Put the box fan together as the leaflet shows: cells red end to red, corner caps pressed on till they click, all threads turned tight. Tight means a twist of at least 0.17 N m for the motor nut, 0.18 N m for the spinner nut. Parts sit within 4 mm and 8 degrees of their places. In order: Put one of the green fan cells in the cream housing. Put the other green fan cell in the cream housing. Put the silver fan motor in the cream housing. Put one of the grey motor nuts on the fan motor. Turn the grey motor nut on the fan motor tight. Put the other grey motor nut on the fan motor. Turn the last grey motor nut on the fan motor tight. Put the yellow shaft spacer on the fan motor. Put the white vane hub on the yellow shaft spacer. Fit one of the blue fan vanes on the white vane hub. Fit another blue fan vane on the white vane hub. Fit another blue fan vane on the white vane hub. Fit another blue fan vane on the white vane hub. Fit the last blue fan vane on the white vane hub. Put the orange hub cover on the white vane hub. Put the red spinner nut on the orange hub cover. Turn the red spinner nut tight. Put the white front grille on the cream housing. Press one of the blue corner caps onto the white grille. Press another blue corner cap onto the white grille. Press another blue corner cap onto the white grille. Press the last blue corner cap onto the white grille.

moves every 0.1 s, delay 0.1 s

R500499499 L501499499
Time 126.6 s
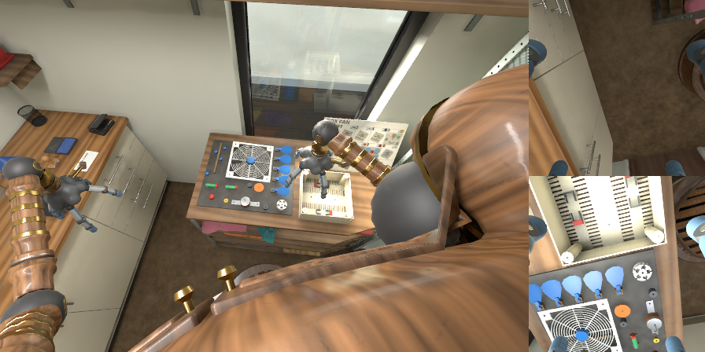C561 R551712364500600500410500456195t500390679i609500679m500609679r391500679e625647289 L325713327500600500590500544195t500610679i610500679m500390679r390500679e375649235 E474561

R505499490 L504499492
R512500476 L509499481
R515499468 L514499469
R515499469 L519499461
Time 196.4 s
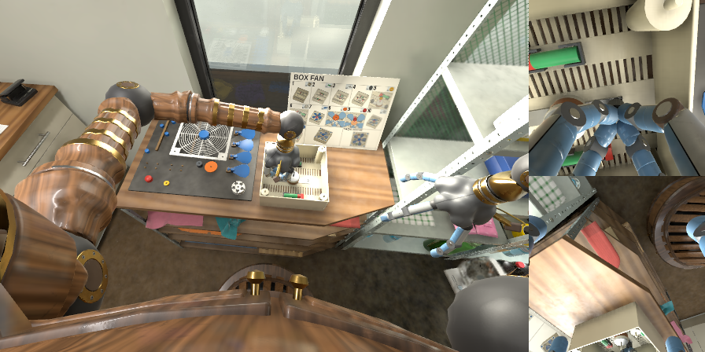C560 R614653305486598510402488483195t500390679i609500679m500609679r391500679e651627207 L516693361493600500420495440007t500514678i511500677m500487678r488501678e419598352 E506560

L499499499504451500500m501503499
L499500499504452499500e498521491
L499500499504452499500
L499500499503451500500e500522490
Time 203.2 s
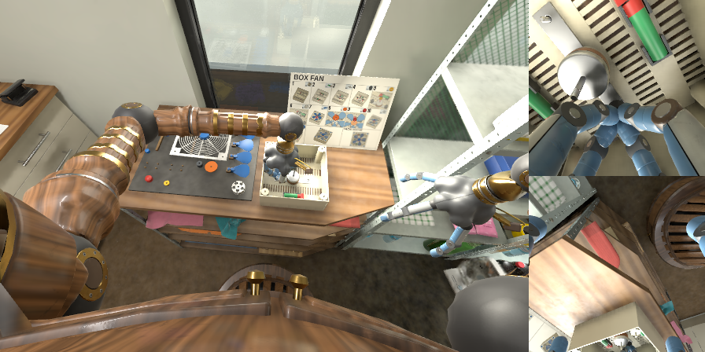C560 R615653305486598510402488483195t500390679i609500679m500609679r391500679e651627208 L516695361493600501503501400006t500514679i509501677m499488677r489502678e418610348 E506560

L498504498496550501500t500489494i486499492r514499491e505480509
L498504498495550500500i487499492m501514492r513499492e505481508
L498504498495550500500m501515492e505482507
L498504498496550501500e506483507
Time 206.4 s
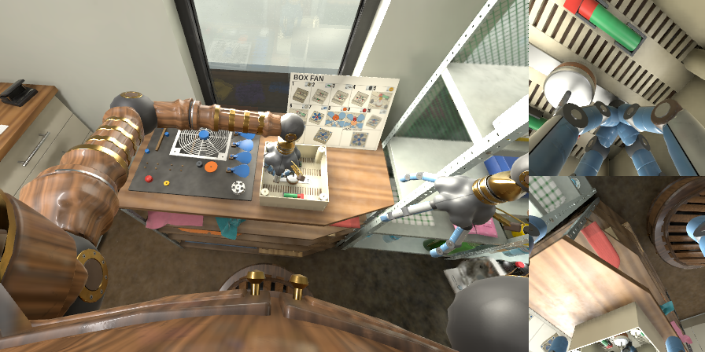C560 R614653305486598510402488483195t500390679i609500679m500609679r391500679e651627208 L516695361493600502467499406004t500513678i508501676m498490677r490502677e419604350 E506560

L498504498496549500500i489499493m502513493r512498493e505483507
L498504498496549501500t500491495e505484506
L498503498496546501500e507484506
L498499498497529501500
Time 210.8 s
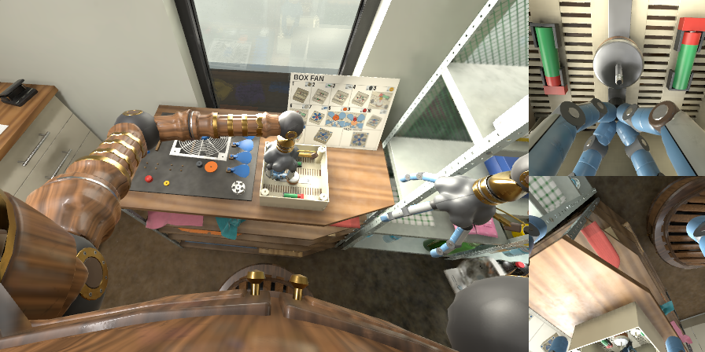C560 R615653305486598510402488483195t500390679i609500679m500609679r391500679e651627207 L516694361493600500571505429006t500513679i513500679m500487679r488500679e418614345 E506560

L499507499499515500500
L499506498498538500500i499500501e502483509
L499507498497548500500e503477512
L498506498496550501500m501502500e504479511
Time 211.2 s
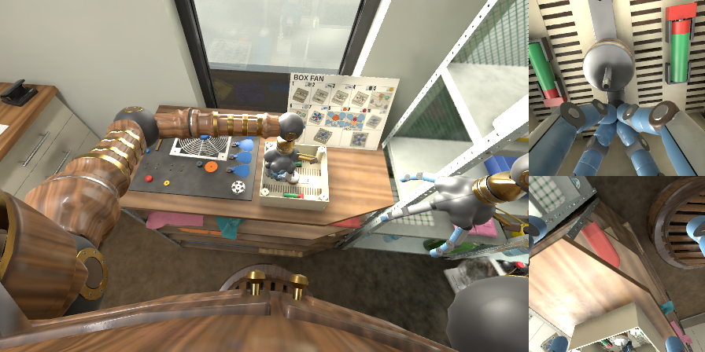C560 R615653305486598510402488483195t500390679i609500679m500609679r391500679e651627208 L516695361494600502545504411006t500513679i511500678m499487679r487500679e418612347 E506560

L497506498496550501500e505481510
L497507498496550501500i501500501m501502499e505481509
L497507498496550501500m502502499e506482508
L497507498496550501500e507483507
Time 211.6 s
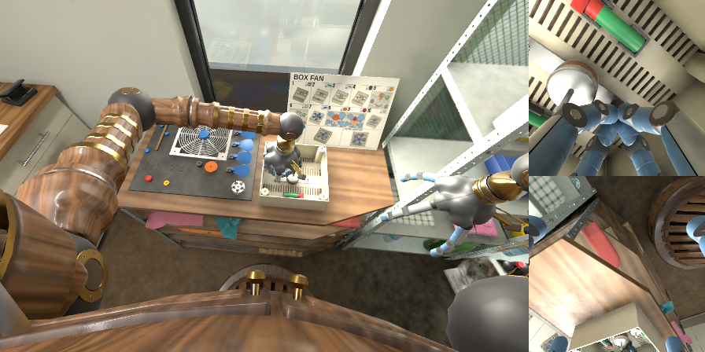C560 R614653305486598510402488483195t500390679i609500679m500609679r391500679e651627208 L516695361494600502471500404006t500513679i511500678m499488679r487500679e419602351 E506560

L497506499496550501500i502500501e508483507
L497506499496549501500m503501499e508485506
L497507499496548501500e509485506
L497506498497534501500m503501500e507491504
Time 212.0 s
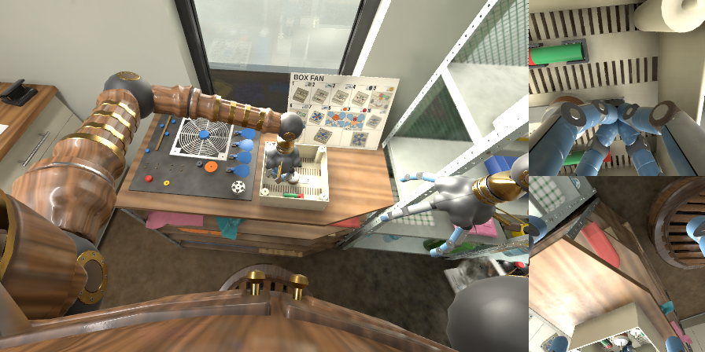C560 R614653305486598510402488483195t500390679i609500679m500609679r391500679e651627208 L516695361494600501413495450005t500513679i511500678m499488678r488501679e421593354 E506560

L498506498499514501500m503501500
hold
Li501500502
Lm503501501
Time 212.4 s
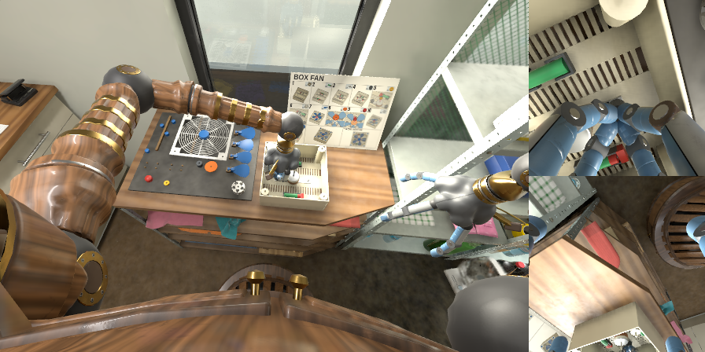C560 R614653305486598510402488483195t500390679i609500679m500609679r391500679e651627208 L516695361494600501405494469005t500513679i512500679m499489678r488501679e422590356 E506560

L497502499
L497498499m504501500
L498497498501486500500i502500501
L498497498502466500500i500500499m500501499e498510497
L499498499503456500500i498500498m499500499
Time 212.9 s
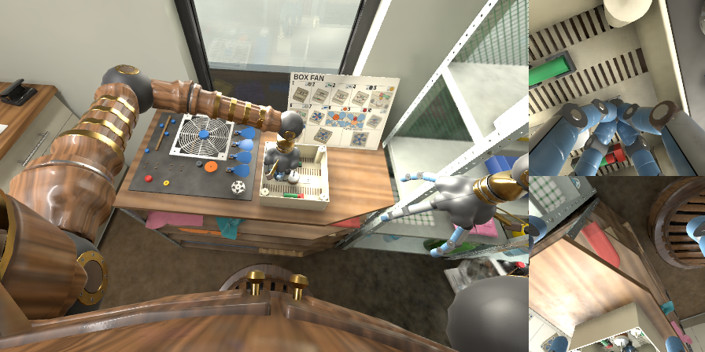C560 R614653305486599510402488483195t500390679i609500679m500609679r391500679e651627207 L516694361494600501408494461006t500513679i514500681m502488680r488500679e421590355 E506560

L499499499503453500500m498500499e498518494
L499500499503452500500
L499500499504451500500e497519493
L499500499504451500500e498516494
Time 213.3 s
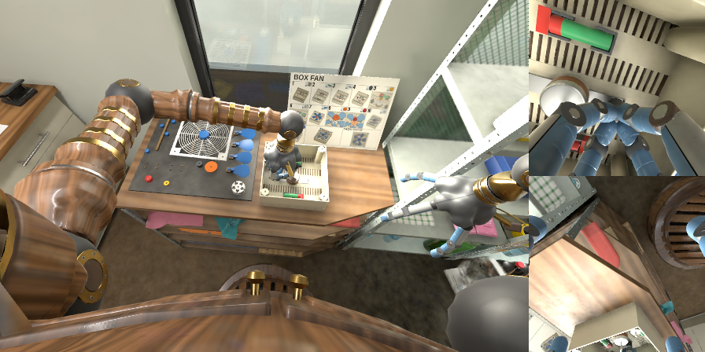C560 R614653305486598510402488483195t500390679i609500679m500609679r391500679e651627207 L516694361493600500457497410006t500513679i513500680m500487679r488500679e419598352 E506560

L499499499504452499500
L499500499504452499500m500501500
L499500499504451500500e500522491
L499500499504452500500
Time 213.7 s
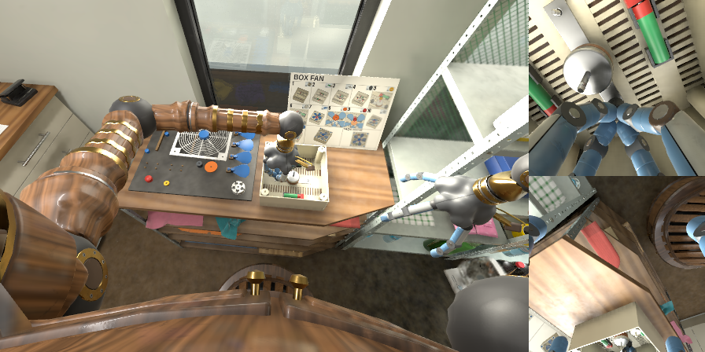C560 R614653305486598510402488483195t500390679i609500679m500609679r391500679e651627207 L516694361493600500531502405006t500513679i513500679m500487679r488500679e418608348 E506560

L499503499503465500500e501516492
L499508499501485500500
L499508499500510500500
L499506498498534500500e502486508
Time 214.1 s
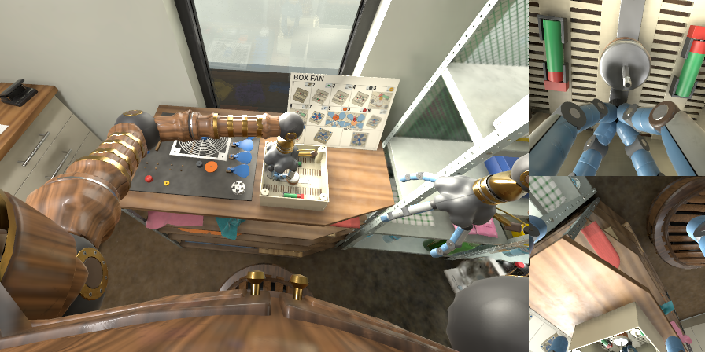C560 R615653305486598510402488483195t500390679i609500679m500609679r391500679e651627207 L516695361493600501574505433006t500513679i512500678m500487679r488500679e418614345 E506560

L498506498496547501500e504480511
L498506499496550501500e505479511
L498506499496550501500e505480510
L498506498496550501500i501500501e505480509
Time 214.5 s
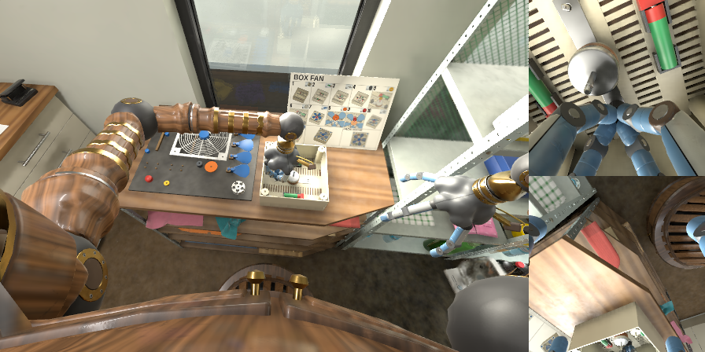C560 R614653305486598510402488483195t500390679i609500679m500609679r391500679e651627208 L516695361493600501521502402007t500513679i511500678m500486680r487500679e419606350 E506560

L497505499496550501500e505483507
L497505499496550501500i501501502e506483507
L497505499497550501500e507482507
L498505499497549501500i502501502r501499500e507484506
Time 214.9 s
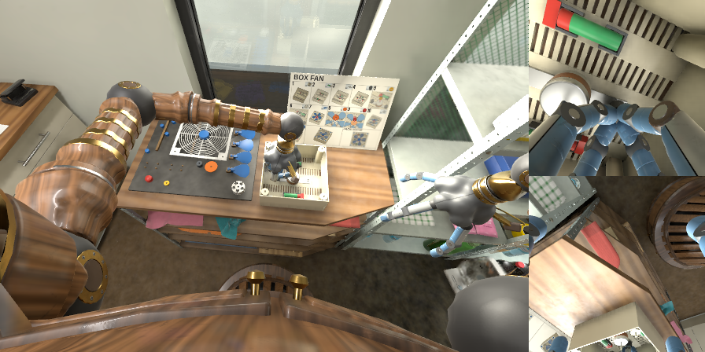C560 R614653305486598510402488483195t500390679i609500679m500609679r391500679e651627208 L516695361493600501448497415007t500513679i511499678m500486680r488501679e420597353 E506560

L498506499496548501500i503502502e508484506
L497503499497537501500
L497498499499518501500r501499500
L498496499500494500500i503503502
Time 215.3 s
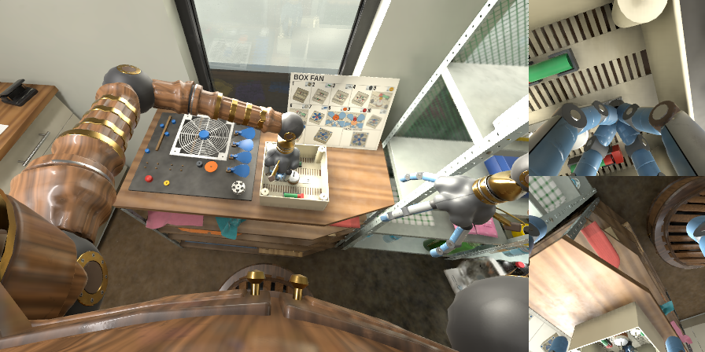C560 R614653305486598510402488483195t500390679i609500679m500609679r391500679e651627208 L516695361494600501406494466007t500513679i510499678m499486680r488500679e422589356 E506560

L499496499502471500500i502502501e499507498
L499498498503458500500i500500499r500500499e498513496
L499499498503453499500i499499499
L499500499503451499500e496518494
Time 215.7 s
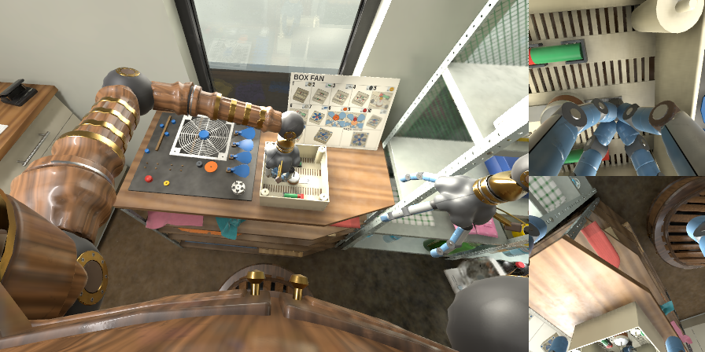C560 R614653305486599510402488483195t500390679i609500679m500609679r391500679e651627207 L516694361493600501424495435007t500513679i513501680m500487680r488500679e421592354 E506560

L499500500504451500500r501500500
L499499500504452500500e498520493
L499500499503452499500e497520492
L499500499504451500500
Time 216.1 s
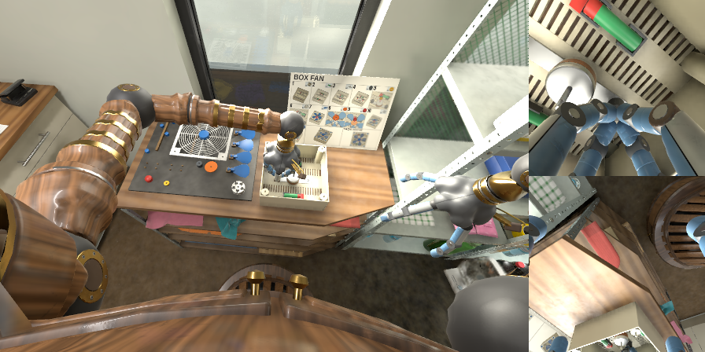C560 R614653305486598510402488483195t500390679i609500679m500609679r391500679e651627207 L516694361493600501490500401007t500513679i513500679m500487680r487500679e419601351 E506560

L499499499504451500500e499521491
L499500499504452499500
L499502499503461499500e500518492
L499507498501481500500
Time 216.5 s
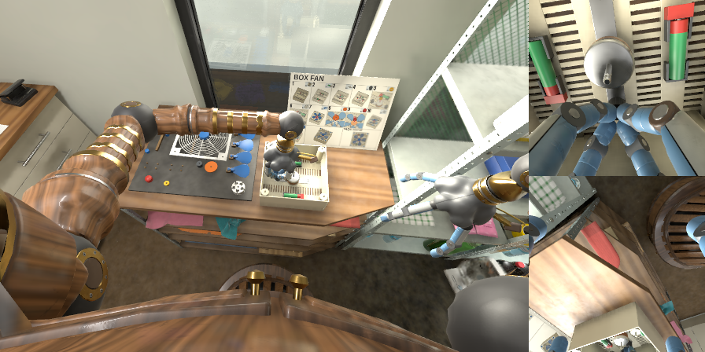C560 R614653305486598510402488483195t500390679i609500679m500609679r391500679e651627207 L516694361493600501561505421007t500513679i513500679m500487680r487500679e418611347 E506560

L499508499500505500500
L499506498498530501500e504489506
L498506498497545501500i500501500e505480510
L498506499497549501500e504479510
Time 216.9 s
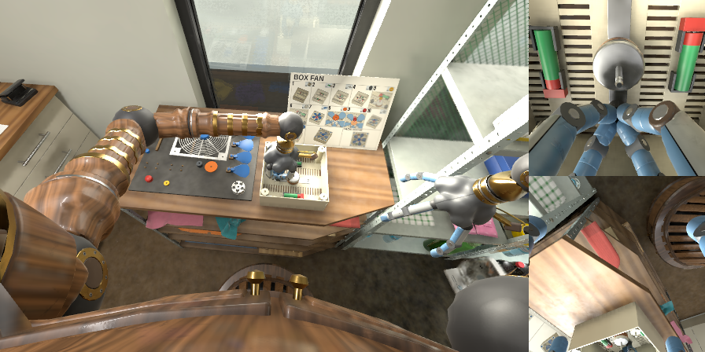C560 R615653305486598510402488483195t500390679i609500679m500609679r391500679e651627208 L516695361493600501558505419006t500513679i512499678m500487680r487500679e418610347 E506560

L498506499496550501500i500501501m501502499e505481509
L498506498496550501500e506481509
L498506498496550500500r502499499e505482508
L497506498496550501500m502502499r501499499e506483507
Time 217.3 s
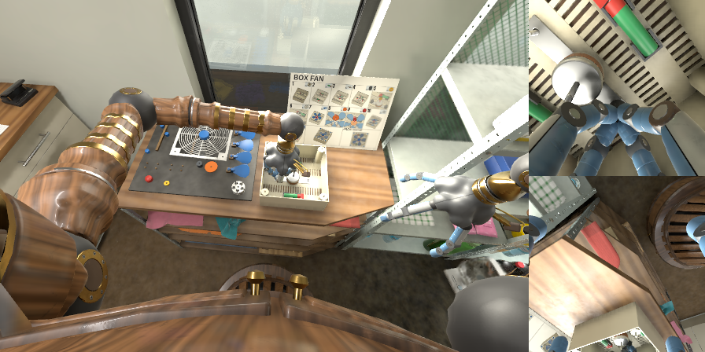C560 R614653305486598510402488483195t500390679i609500679m500609679r391500679e651627208 L516695361493600501487501401006t500513679i511500678m499488679r487501679e420600352 E506560

L497506499496550501500i502501501e507484506
L497506499496550501500e508484506
L497505499496549501500i502501502m502501500r501499500e507487505
L498503499497540501500i502502502m501501500e507489504
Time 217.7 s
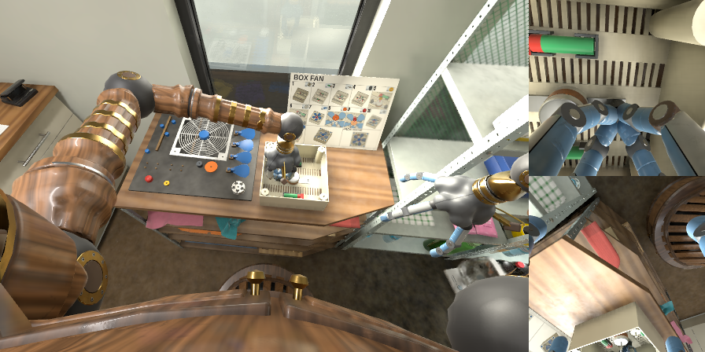C560 R614653305486598510402488483195t500390679i609500679m500609679r391500679e651627208 L516695361494600501422496437006t500513679i511499678m499488679r487501679e422592355 E506560

L497499499499521501500i502502502
L497496499500499501500r501499500
L498496498501475500500
L499497499503459499500e498511497
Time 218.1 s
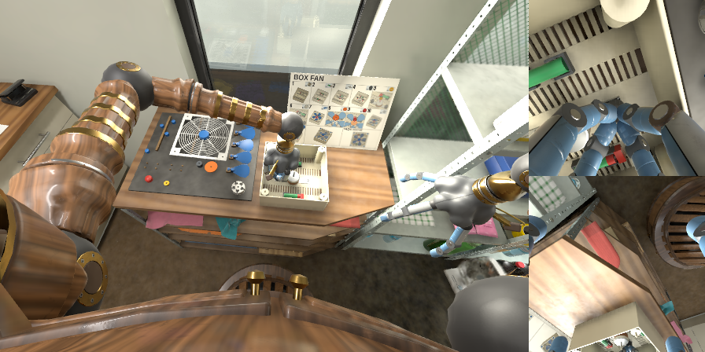C560 R614653305486598510402488483195t500390679i609500679m500609679r391500679e651627207 L515694361493600501407494465007t500513679i512500680m500487680r487500679e422588356 E506560

L499499499504455500500i499500499
L500499499503454500500
L499500499503453499500e497518494
L499500499504452499500
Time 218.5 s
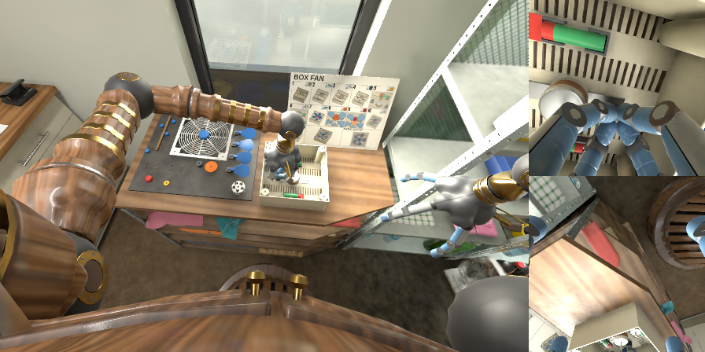C560 R614653305486598510402488483195t500390679i609500679m500609679r391500679e651627207 L516693361493600500449497414007t500513679i512500679m500487680r488500679e420595354 E506560

L499500499504451500500e498519493
L499500499503451500500
L499500499504452500500e498520492
L499500499504452499500
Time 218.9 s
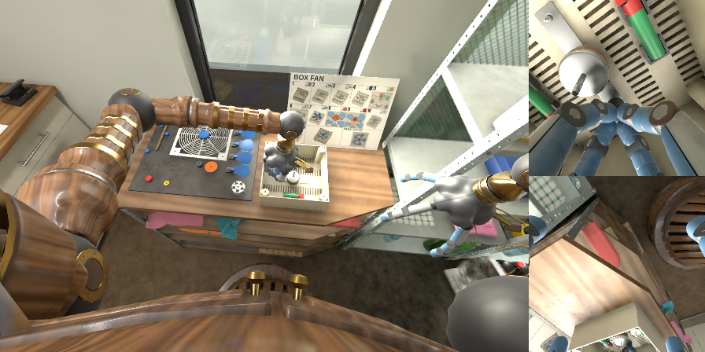C560 R614653305486598510402488483195t500390679i609500679m500609679r391500679e651627207 L516694361493600500522502402007t500513679i512500679m500487680r488500679e419603350 E506560

L499499499503456499500e499519491
L499499499502474500500
L499500499
hold
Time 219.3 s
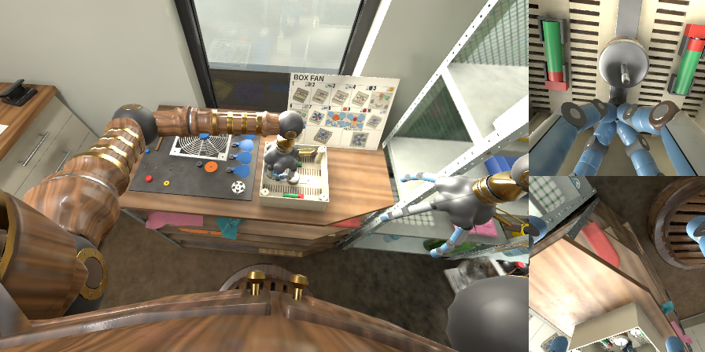C560 R615653305486599510402488483195t500390679i609500679m500609679r391500679e651627207 L516694361493600500574505432007t500513679i512500679m500487680r488500679e418611347 E506560

hold
L499504499
L499509499500504500500
L499507499499521500500
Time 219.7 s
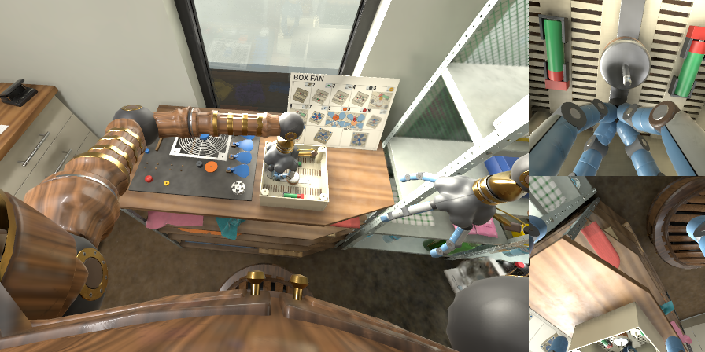C560 R614653305486598510402488483195t500390679i609500679m500609679r391500679e651627207 L516695361493600501574506433007t500513679i512500679m500487680r488500679e418611346 E506560

L499506499497540500500e504484509
L499506499496548501500e505479511
L498506499496549501500e505480509
L498506499496549501500i501499501e505482508
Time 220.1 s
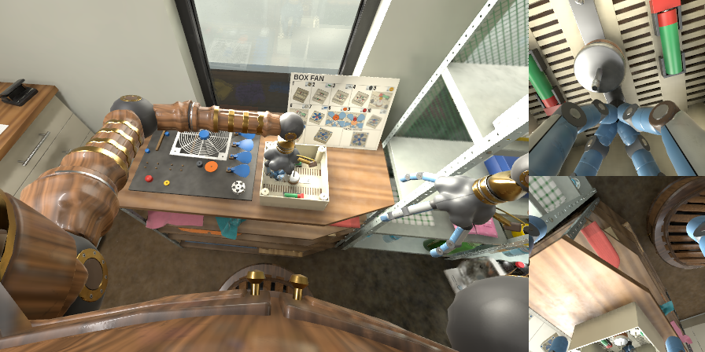C560 R615653305486598510402488483195t500390679i609500679m500609679r391500679e651627208 L516695361493600501531503405006t500513679i511500678m499488679r487501679e419605350 E506560

L498506498496550500500m502501499e506484507
L498506498496550500500e506483507
L498506498496549501500e507484506
L498506499496549501500i502499502m503501500e509485506
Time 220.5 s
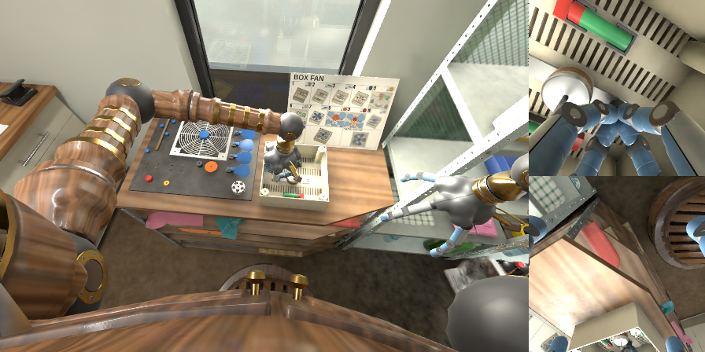C560 R615653305486598510402488483195t500390679i609500679m500609679r391500679e651627208 L516695361494600501457498410006t500513679i511500678m498488678r487501679e421595354 E506560

L498506499496548501500e508487505
L498505499497545501500m504501500e507489504
L498501499498529501500m504501500e505491503
L498497498499508500500i503499502
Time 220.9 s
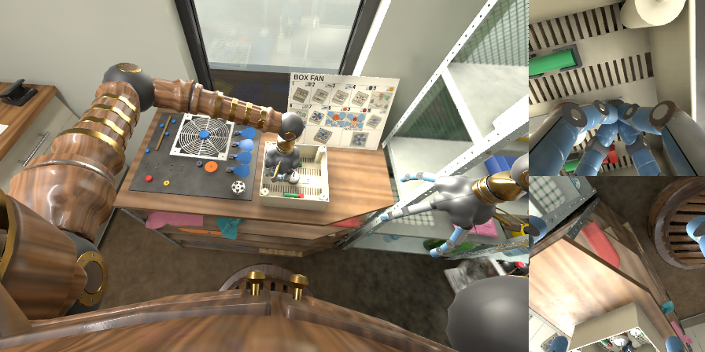C560 R615653305486598510402488483195t500390679i609500679m500609679r391500679e651627208 L516695361494600501408495461005t500513679i511500678m499488678r488501679e423588356 E506560

L498496498501484500500i502500501m502501500
L498497499502464500500i499500499m499501499e498510497
L499498499503455500500
L499500499503453500500e497517495
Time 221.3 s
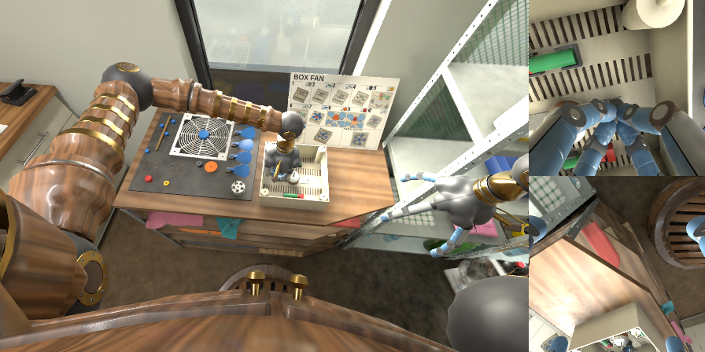C560 R614653305486599510402488483195t500390679i609500679m500609679r391500679e651627207 L516694361493600501417495444006t500513679i513500680m501487679r488500679e422589355 E506560

L500500499503453499500m500501500
L499500499504453500500e498516495
L499500499504452500500
L499499499504451499500i499500499e497519493
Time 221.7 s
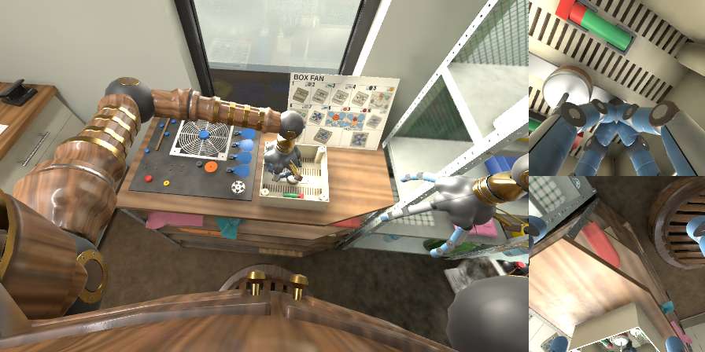C560 R614653305486598510402488483195t500390679i609500679m500609679r391500679e651627207 L516694361493600500476499403006t500513679i513500680m500487679r487500679e420597353 E506560

L499499499504451499500
L499500499504452500500e498520492
L499500499503452500500
L499504499502467500500e500516493
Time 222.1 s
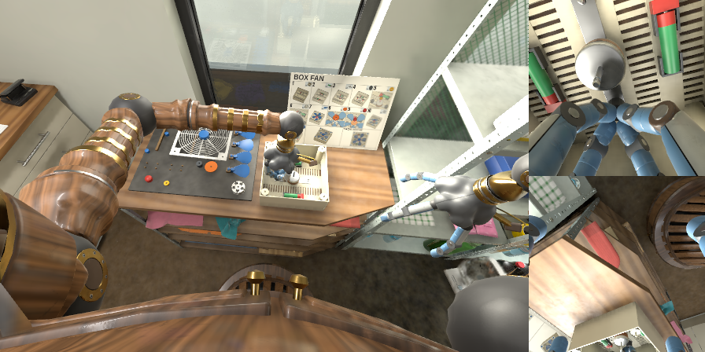C560 R615653305486598510402488483195t500390679i609500679m500609679r391500679e651627207 L516694361493600501550504414006t500513679i513500679m500487680r487500679e418605349 E506560

L499509499501488500500e501507497
L499507499500513500500e502496502
L499506499498536500500e503486507
L499506499497547500500m500502499e505482509
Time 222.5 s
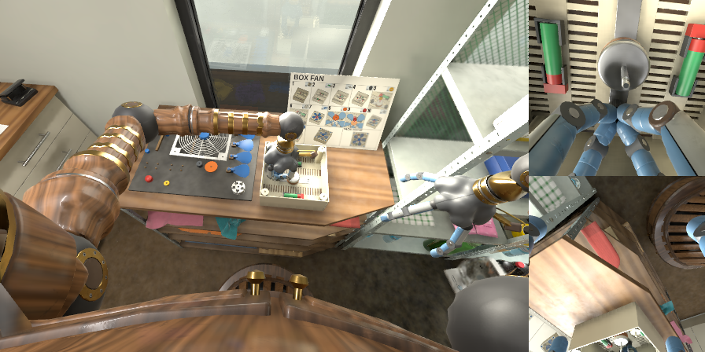C560 R615653305486598510402488483195t500390679i609500679m500609679r391500679e651627208 L516695361493600501567505426006t500513679i512500678m500487679r487500679e418609348 E506560

L499506499496550500500e506481509
L498506498496550501500i500500501e506482508
L498506498497550501500i500500501r502499499e506484507
L498506498496550501500m502502500e505485506
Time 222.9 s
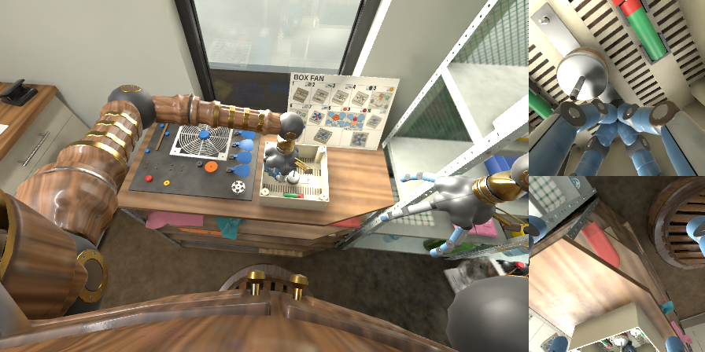C560 R615653305486598510402488483195t500390679i609500679m500609679r391500679e651627208 L516695361493600501500501400006t500513679i512500678m499488679r487501679e420599352 E506560

L498506498496549501500e507484506
L498506498496548501500r501499500e508484506
L498506498496548501500m503501500e508487505
L498506498496548501500m504500500e507489504
